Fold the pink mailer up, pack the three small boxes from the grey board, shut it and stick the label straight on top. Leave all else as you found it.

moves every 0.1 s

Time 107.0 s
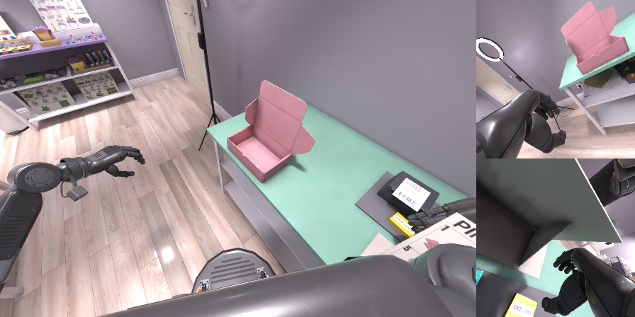C551 R641617280490598520409499458063t515508624i521586625m504586625r488586621l472589609e638542220 L415614328518594529451534420034t515478624i521429625m504428625r488428621l472426610e384600223 E490550

R518520490499492499500
R506507497
R500500500
hold
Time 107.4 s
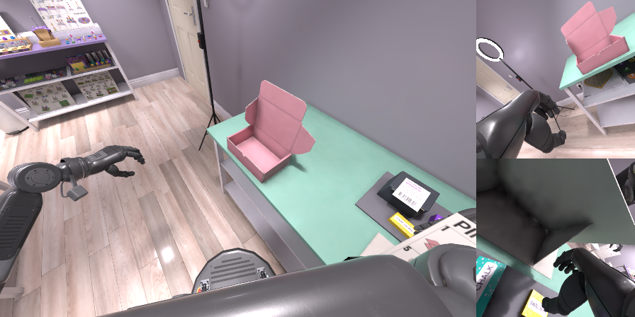C551 R646622277489598518412500452063t515508624i521586625m504586625r488586621l472589609e638543223 L415614328518594529451534420034t515478624i521429625m504428625r488428621l472426610e384600223 E490550

hold
hold
hold
R498499502
hold
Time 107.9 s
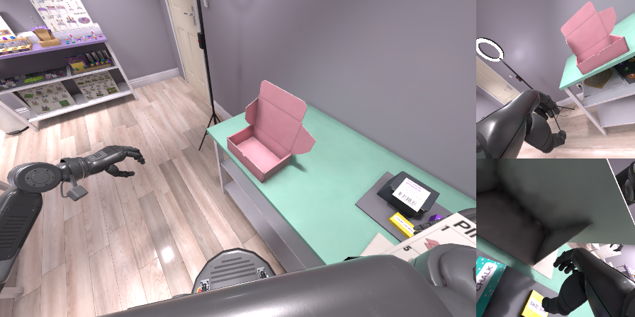C551 R645622277490598518412500452063t515508624i521586625m504586625r488586621l472589609e639543223 L415614328518594529451534420034t515478624i521429625m504428625r488428621l472426610e384600223 E490550

R498499502
hold
hold
hold
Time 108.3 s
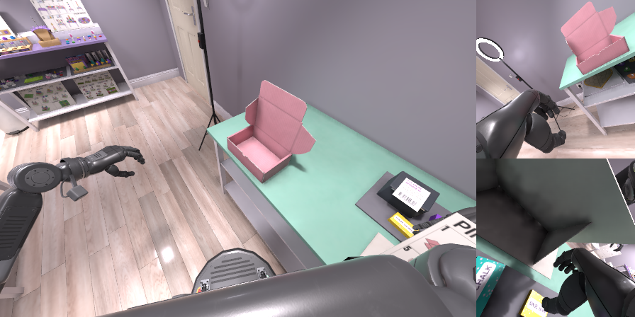C551 R645622277490598518412500452063t515508624i521586625m504586625r488586621l472589609e639543223 L415614328518594529451534420034t515478624i521429625m504428625r488428621l472426610e384600223 E490550

R507503508
R514508516500499500500
R512516519
R506522516
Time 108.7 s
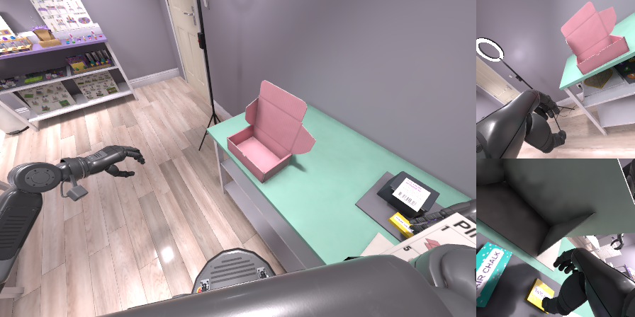C551 R650627283489598518413499451063t515508624i521586625m504586625r488586621l472589609e640546230 L415614328518594529451534420034t515478624i521429625m504428625r488428621l472426610e384600223 E490550

R503524512
R502522510t500501500i500499500m500499500r500499500
R501518507
R500515504m500500501r500498500l500499500
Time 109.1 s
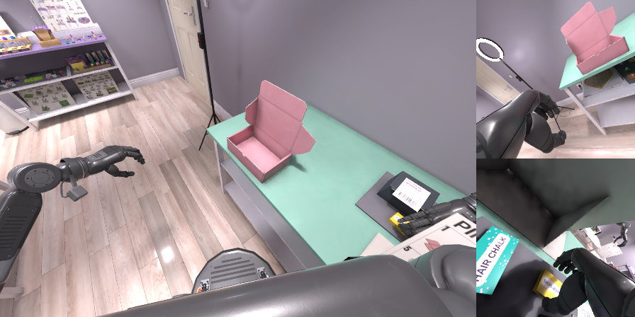C551 R651636286489598518413499451062t515508624i521585625m504585625r488586621l472589609e641548238 L415614328518594529451534420034t515478624i521429625m504428625r488428621l472426610e384600223 E490550

R499514501t500501500i500499500m500499500r500499500l500498500
R499512501
R499506501500500499500
R499501501
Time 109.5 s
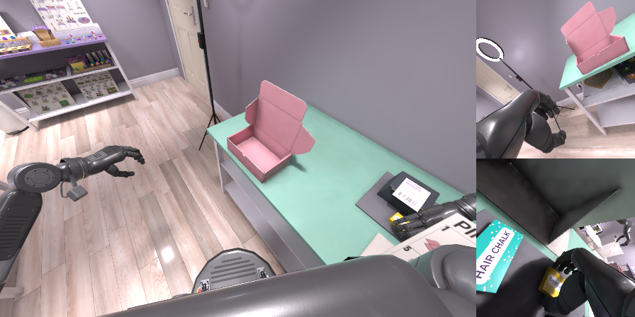C551 R651641286490598518413500451061t515509624i521584625m504585625r488585621l472587609e641549241 L415614328518594529451534420034t515478624i521429625m504428625r488428621l472426610e384600223 E490550

hold
Rt500503500i500497500m500497500r500497500l500498500
Rt500505500i500495500m500495500r500495500l500495500
Rt500505500i500495500m500495500r500495500
Rt500505500i500495500m500495500r500495500l500496500
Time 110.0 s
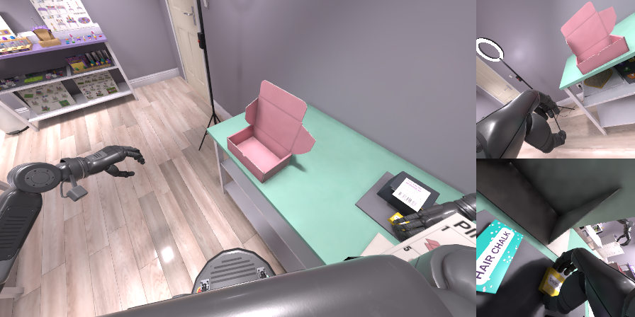C551 R651641286490598518413500451054t515512624i521581625m504581625r488581621l472583609e641549241 L415614328518594529451534420034t515478624i521429625m504428625r488428621l472426610e384600223 E490550

Rt500504500i500495500m500495500r500495500l500496500
Rt500504500i500495500m500495500r500495500l500496500
Rt500499500i500499500m500501500r500495500l500495500
Rt500505500i500499500m500501500l500496500
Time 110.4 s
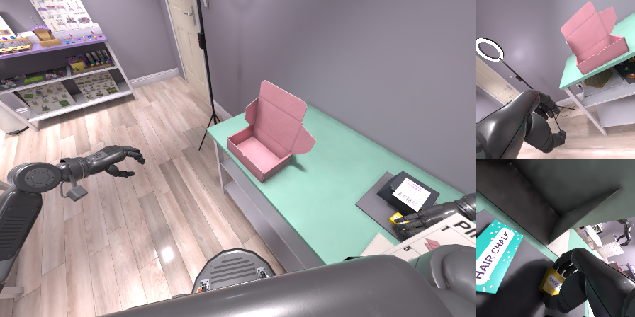C551 R651641286490598518413500451048t515514624i521577626m504577625r488575621l472577609e641549241 L415614328518594529451534420034t515478624i521429625m504428625r488428621l472426610e384600223 E490550

Rt501510499i500497500m500499500
Rt501513498i500495499m500497499
R499497500t501511498i500494499r500499500
R499488500t500511499i500491499m500495499r500497500l500497500
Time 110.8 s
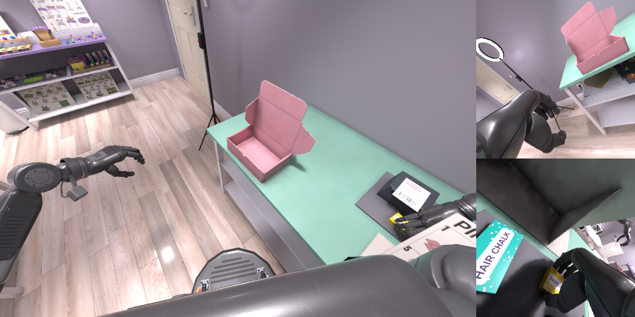C551 R651640286490598518413500452046t515517624i521578625m504578625r488573621l472575609e641549241 L415614328518594529451534420034t515478624i521429625m504428625r488428621l472426610e384600223 E490550

R498476499
R497466492t500511499
R496462486i499493499
R496473489
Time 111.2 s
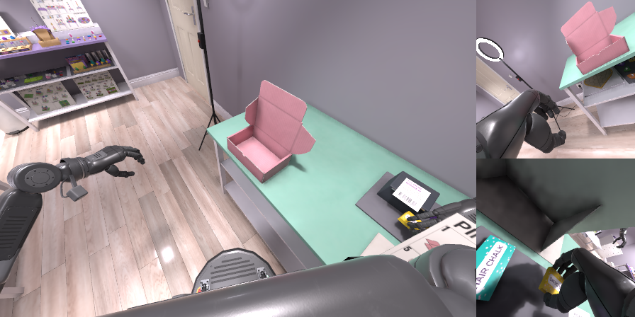C551 R650628283490598518413500452045t515516625i521576626m504576625r488571622l472572609e641546231 L415614328518594529451534420034t515478624i521429625m504428625r488428621l472426610e384600223 E490550

hold
hold
R500500502
hold
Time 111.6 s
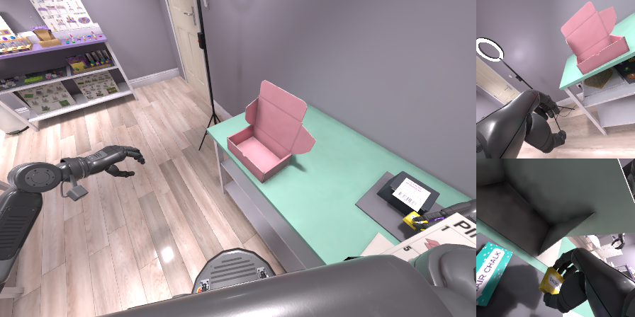C551 R650626282490598518413500452045t515516625i521576626m504576625r488571622l472572609e640545230 L415614328518594529451534420034t515478624i521429625m504428625r488428621l472426610e384600223 E490550

R492494509500503500500
R479486523500508500500
R467485537500513500500
R461491544500516500500
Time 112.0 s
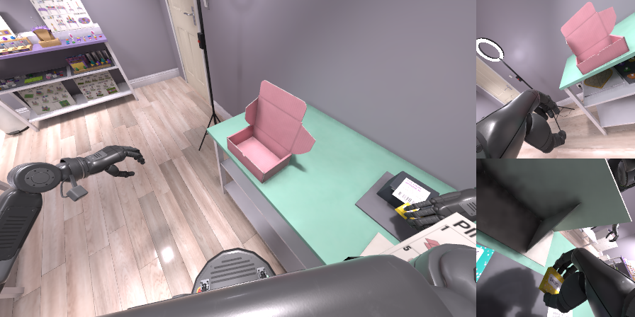C551 R644623288492598519409500458045t515516625i521576626m504576625r488571622l472572609e640545231 L415614328518594529451534420034t515478624i521429625m504428625r488428621l472426610e384600223 E490550

R456497544500517500500
R452499540501517500500e501504506
R448499536501518500500e501505506
R445499532501518501500
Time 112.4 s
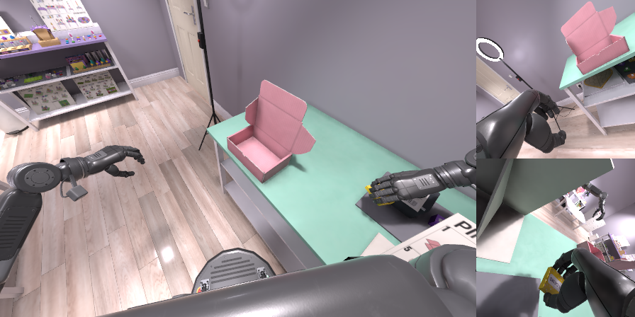C551 R623621307498598520401501485045t515516625i521576626m504576625r488571622l472572609e641546234 L415614328518594529451534420034t515478624i521429625m504428625r488428621l472426610e384600223 E490550

R443499528500518501500
R442499525500518500500
R441499523501517500500
R440499521501517500500
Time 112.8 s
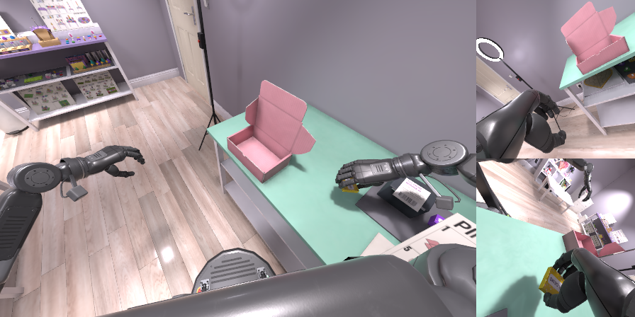C551 R599621317503598520401501511045t515516625i521576626m504576625r488571622l472572609e641546240 L415614328518594529451534420034t515478624i521429625m504428625r488428621l472426610e384600223 E490550

R442499521501517500500
R444499522501517500500
R444499522500517500500
R445498523500516501500
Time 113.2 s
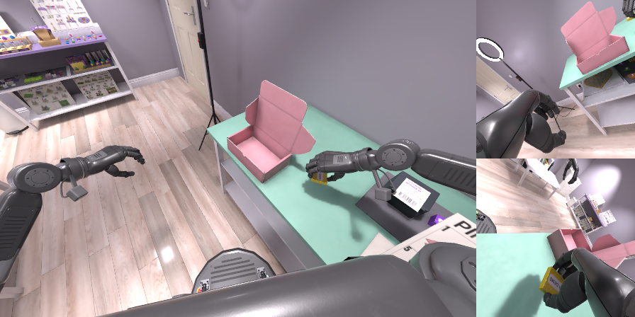C551 R576621326508598519406501534045t515516625i521576626m504576625r488571622l472572609e641549254 L415614328518594529451534420034t515478624i521429625m504428625r488428621l472426610e384600223 E490550

R447497524501516501500
R449496525501516501500
R451496526501516500500
R452495527501516500500e473518557
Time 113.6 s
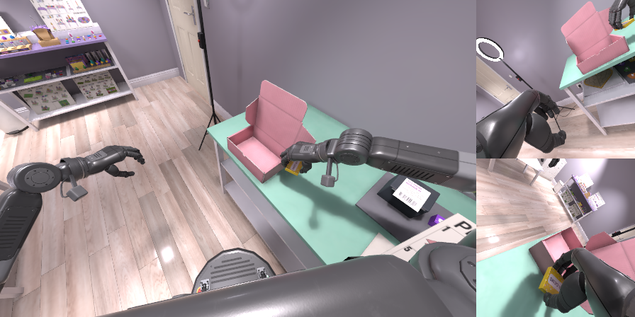C551 R554620336512598517416500554045t515516625i521576626m504576625r488571622l472572609e635557275 L415614328518594529451534420034t515478624i521429625m504428625r488428621l472426610e385600223 E490550

R453496527500515500500t499513498i501493499e468515556
R454495527500515500500e464513553
R455495527500515500500
R454495527501515500500
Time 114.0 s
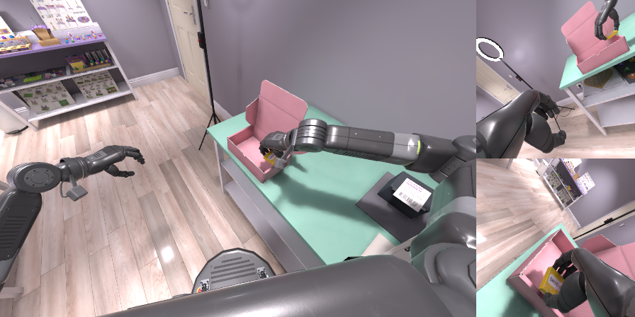C551 R535618347515598514430501571045t514516624i522576626m504576625r488572622l472572609e619563298 L415614328518594529451534420034t515478624i521429625m504428625r488428621l472426610e385600223 E490550

R464496520501512501500
R482498509
hold
hold
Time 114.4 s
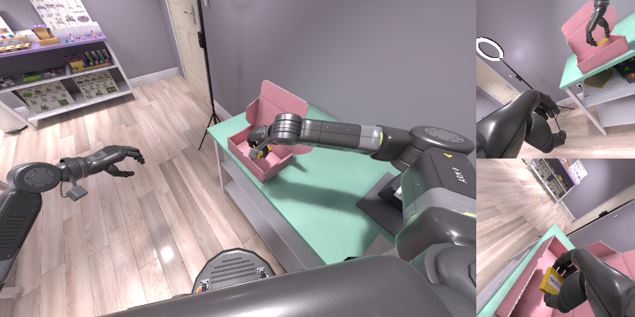C551 R526617352516598513438500578045t514516624i522576626m504576625r488572622l472572609e610566306 L416614328518594529451534420034t515478624i521429625m504428625r488428621l472426610e385600222 E490550

R502499499
hold
hold
R501499499t501512498i499494499
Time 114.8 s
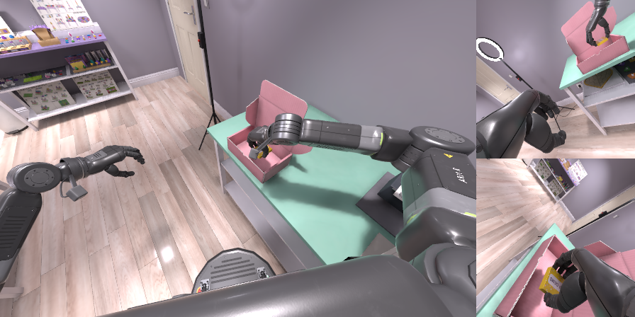C551 R526617352516598513438500578045t514516624i522576626m504576625r488572622l472572609e610566306 L415614328518594529451534420034t515478624i521429625m504428625r488428621l472426610e385600223 E490550

R502499499
hold
hold
hold
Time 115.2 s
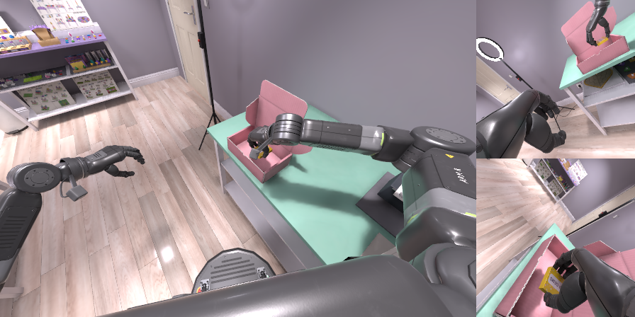C551 R526617352516598513438500578045t515516624i521576625m504576625r488572622l472572609e610566306 L415614328518594529451534420034t515478624i521429625m504428625r488428621l472426610e385600223 E490550

R504514502
R508529504500501500500
R509536505
R508534505
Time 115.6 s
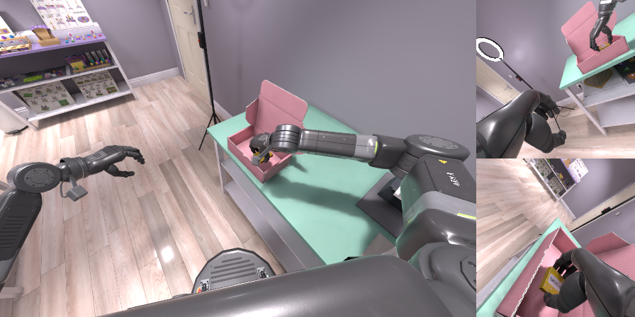C551 R528629354516598513438500579045t515516624i521576625m504576625r488572622l472572609e611570304 L415614328518594529451534420034t515478624i521429625m504428625r488428621l472426610e385600223 E490550

R505532503e497511498
R502530501e497510499
R500523499
R500515499t500509499i500495499m500498500
